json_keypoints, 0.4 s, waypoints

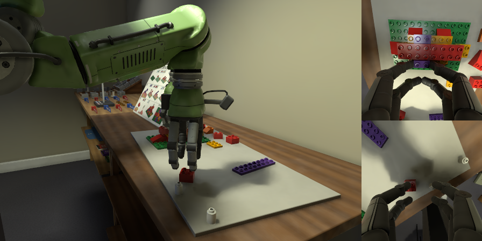R 366 -161 825, 0 0 -100, -56 -83 0, 43, tips 18 -29 147, 18 29 146, -18 28 147, -18 -29 146. L 455 106 818, 0 0 -100, 100 5 0, 26, tips 18 21 146, 18 -22 146, -18 -7 142, -18 7 142. Base. Camera 174 -596 1018, 37 90 -23, 93 -38 0
{"right": {"points": [366.8, -160.7, 945.5, 383.8, -134.8, 825.4, 348.9, -186.7, 825.5], "thumb": [18.3, -29.4, 146.6], "index": [18.4, 29.2, 146.4], "middle": [-18.4, 28.4, 146.6], "ring": [-18.4, -28.7, 146.4]}, "left": {"points": [455.3, 106.5, 937.6, 478.2, 107.0, 817.6, 432.1, 104.9, 817.6], "thumb": [18.3, 20.6, 146.4], "index": [18.4, -21.5, 146.3], "middle": [-18.4, -6.6, 142.2], "ring": [-18.4, 7.2, 142.3]}, "base": [0.0, 0.0, 0.000]}

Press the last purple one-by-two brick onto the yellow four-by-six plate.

{"right": {"points": [366.1, -161.7, 945.2, 383.4, -135.8, 825.2, 348.6, -187.4, 825.2], "thumb": [18.3, -30.0, 146.6], "index": [18.4, 29.4, 146.4], "middle": [-18.4, 28.4, 146.5], "ring": [-18.4, -28.8, 146.3]}, "left": {"points": [455.7, 105.7, 931.5, 471.0, 105.8, 811.5, 440.3, 104.6, 811.5], "thumb": [18.3, 8.8, 142.2], "index": [18.4, -4.3, 140.1], "middle": [-18.4, -4.8, 141.6], "ring": [-18.4, 5.8, 142.0]}, "base": [0.2, 0.3, 0.000]}
